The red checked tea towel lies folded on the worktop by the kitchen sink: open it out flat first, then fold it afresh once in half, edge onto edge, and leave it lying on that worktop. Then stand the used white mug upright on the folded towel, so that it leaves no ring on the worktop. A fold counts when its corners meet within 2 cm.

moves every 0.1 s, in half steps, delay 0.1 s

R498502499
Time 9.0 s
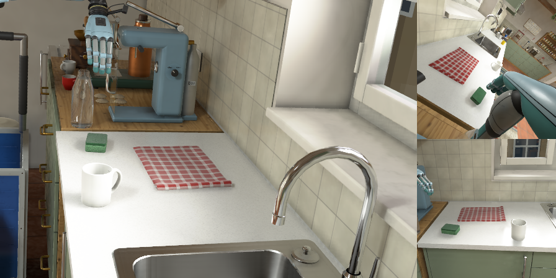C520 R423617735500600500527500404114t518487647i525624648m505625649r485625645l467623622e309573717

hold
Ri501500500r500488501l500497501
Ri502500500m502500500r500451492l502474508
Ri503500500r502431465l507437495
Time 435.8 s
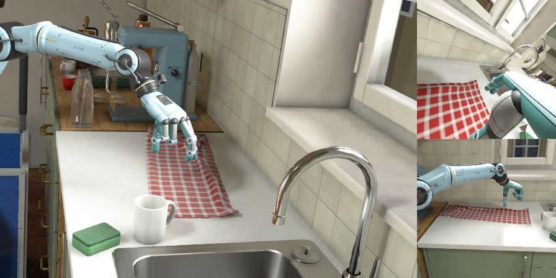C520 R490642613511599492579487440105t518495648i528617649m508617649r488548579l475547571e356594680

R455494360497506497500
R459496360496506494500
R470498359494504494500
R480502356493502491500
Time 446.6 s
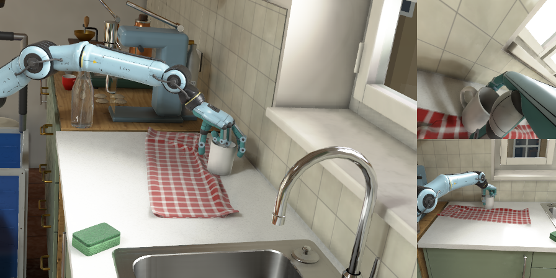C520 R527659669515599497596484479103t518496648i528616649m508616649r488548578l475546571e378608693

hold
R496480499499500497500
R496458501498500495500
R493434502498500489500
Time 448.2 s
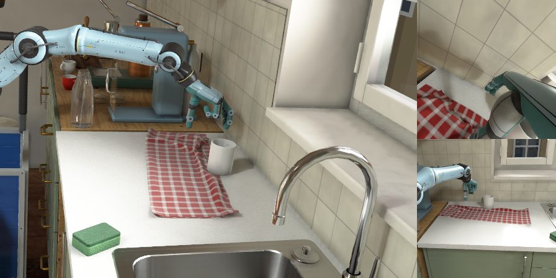C520 R516651709507600505599492514103t518496648i528616649m508616649r488548578l475546571e370600704

R486534584509474510500
R490520552
hold
hold
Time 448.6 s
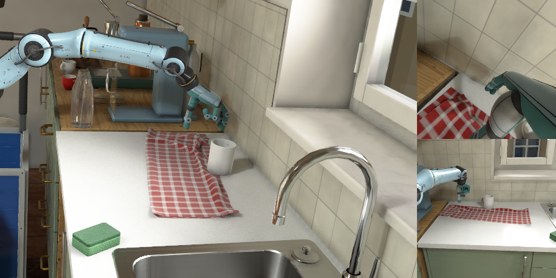C520 R514657722501600510596496527103t518496648i528616649m508616649r488548578l475546571e372602707

R497502501
hold
hold
Rt506503501i500503499
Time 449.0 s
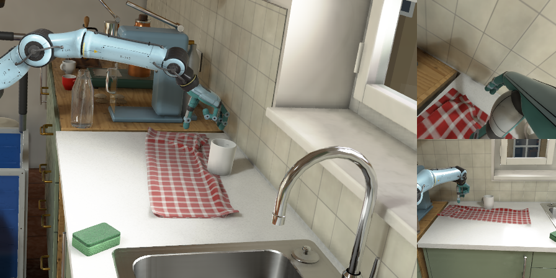C520 R514657723501599511596497527103t518496648i528616649m508616649r488548578l475546571e373602707

Rt538526500i501513496m500511500r500499506l500500502
Rt564559485i502535484m499530496r498511541l499500516
Rt559586462i503544474m498554481r492561564l490526548
Rt517593446i502533478m498546479r492613535l480577543
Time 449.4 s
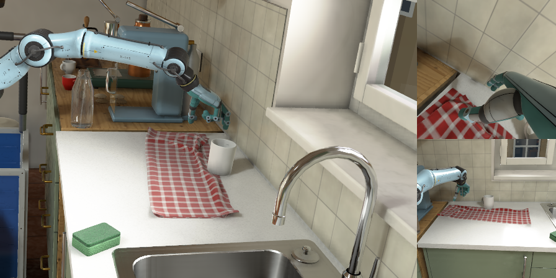C520 R514657723501599511596497527080t585553633i530651633m507651644r486563626l474549596e373602707

Rt482570456i501516486m498530479r494602497l476591512
Rt481534477i501508492m499513488l486565484
Rt491508495i499500500m499505495l497523486
Rt499490508i492475521m499482513r500492505
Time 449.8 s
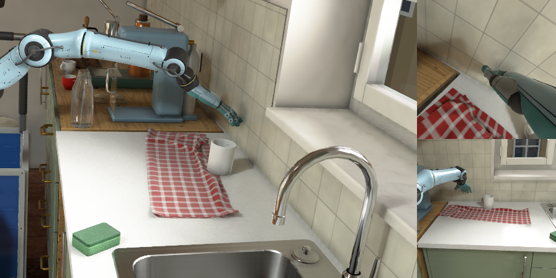C520 R513657723501599511596497527037t573620590i532668618m505680625r480664625l451639609e373602707

Rt492475515i488435534m499417522r503445520l502480512
Rt479460513i492407525m501381485r506397495l513430511
Rt464452500i497425508m503405450r508403450l520411475
Rt465458491i500458495m501460450r506448442l516436454
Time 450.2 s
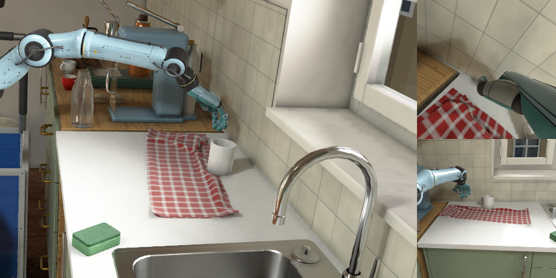C520 R514657723501599511596497527000t549579605i520572652m506559616r486558617l463566615e373602707

Rt479475492i501486497l510480461
Rt489489497i501494498m501499494r500498491l504498485
Rt496498498i500498499m501499497r500500493l502500493
R500508511502498501500t497499498i500498499m501500495l500500495
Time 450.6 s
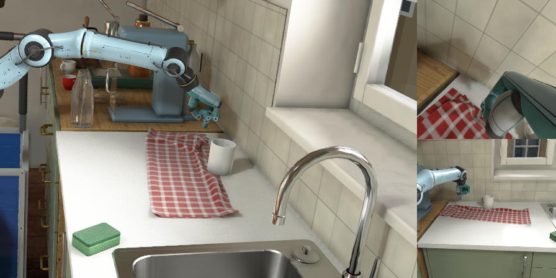C520 R514657723501599511596496527000t527553598i521557648m507552593r488547583l474546576e373602707

R509522529503492499500i500501500l500501496
R516536550504488499500
R520544563504486499500i500502501
R518544562504486499500
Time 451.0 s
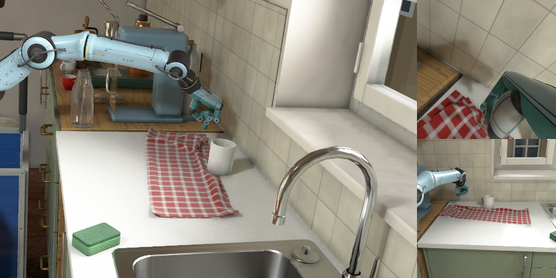C520 R516661729500599512595496532000t525552596i521555648m508552588r488548578l474546571e376605709

R514544554504488499500i499502501
R508540541
R503538527503496499500
R499534515
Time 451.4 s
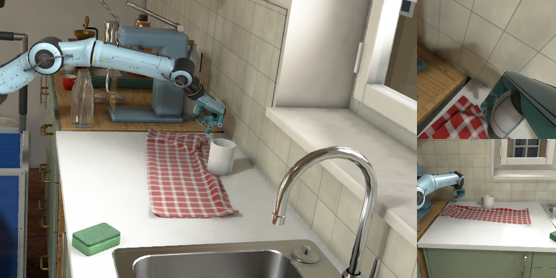C520 R518668737499599514593495537000t525553596i520557648m508552588r488548578l474546571e380609711

R495526507
R495520502
R496518501
R496516501
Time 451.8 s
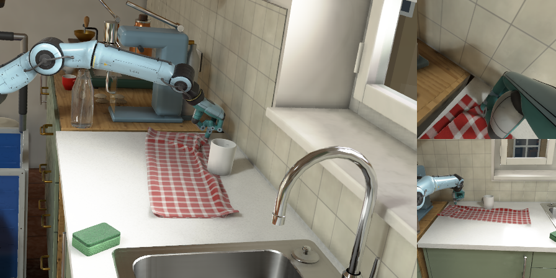C520 R518672738500599514593495537000t525553596i520557648m508552588r488548578l474546571e379609712

hold
hold
hold
hold
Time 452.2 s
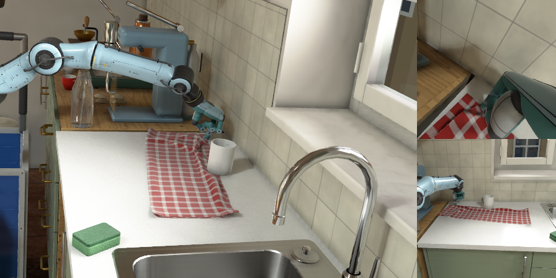C520 R518672738500599514593495537000t525553596i520557648m508552588r488548578l474546571e379609712

R496504505502498501500
R496504511
R494506517504496501500
R493506519504496501500
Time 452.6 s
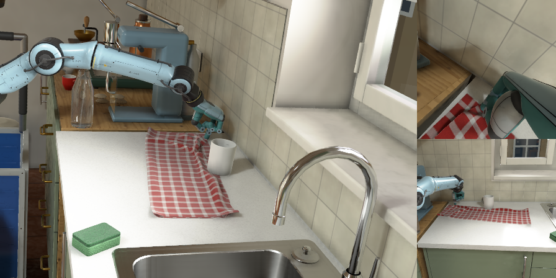C520 R518673739500599515593495537000t525553596i521556648m508552588r488548578l474546571e380609712

R493506519504496501500
R493504519504496501500i500502500
R493504519504496501500
R493504519503496503500i500502501
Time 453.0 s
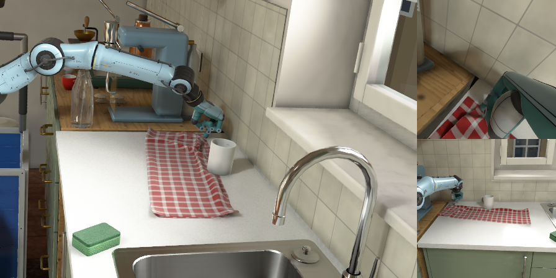C520 R517673742499599517592494540000t525553596i521556647m508552588r488548578l474546571e380610712

R493504519503496503500i500499500
R493506519504496501500
Ri500502500
R495504507502498501500i499503501
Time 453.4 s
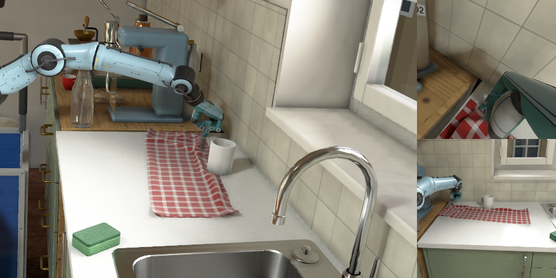C520 R516673745497598519591495541000t525553596i521554647m508552588r488548578l474546571e380610713

hold
Ri500501500
hold
Ri500499500
